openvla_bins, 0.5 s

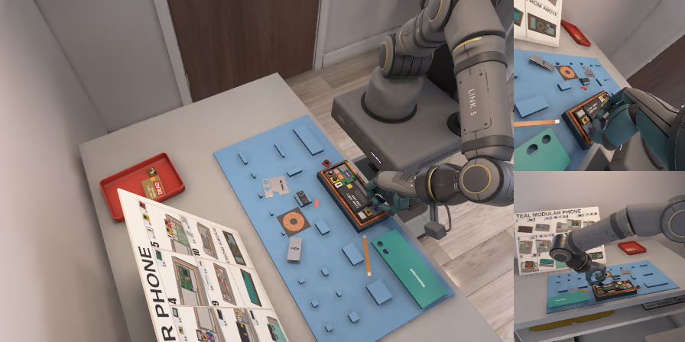R 232 66 694, -6 58 81, -68 -62 39, 0, tips 15 30 91, 15 47 92, 6 38 53. Base. Camera 1490, -4 -58 -81

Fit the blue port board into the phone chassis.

130 135 140 131 150 161 0 128 128 128 128 128 128 128 128 128 128 128 128
